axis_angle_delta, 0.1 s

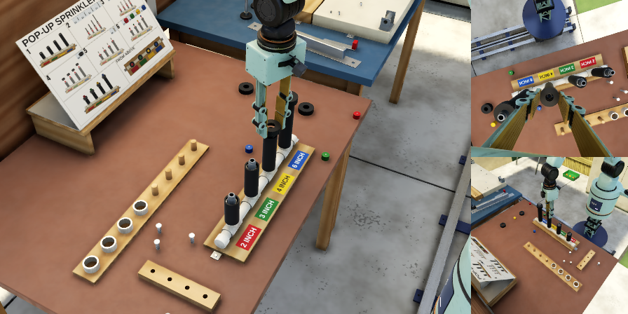R 670 -148 214, 0 1 -100, 42 91 0, 48. Camera 251 834 1109, 34 -64 -69, -88 -47 0

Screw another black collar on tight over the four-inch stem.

position: 0.0 0.0 -0.4; gripper: 4.3
